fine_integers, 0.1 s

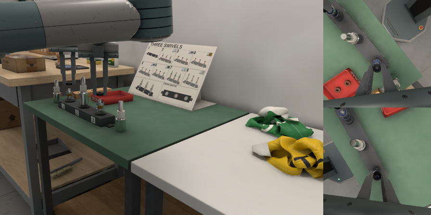R 500 -128 111, 0 0 -100, 84 -54 0, 23. L 485 91 112, 0 0 -100, -88 47 0, 23. Base. Camera 47 -940 323, 65 71 -28, 74 -67 4
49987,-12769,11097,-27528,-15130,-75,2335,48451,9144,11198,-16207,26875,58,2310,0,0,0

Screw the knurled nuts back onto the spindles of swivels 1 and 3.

49677,-13289,10670,-27329,-15435,22,16,48197,8603,10739,-16355,26783,-8,26,5,-7,-2
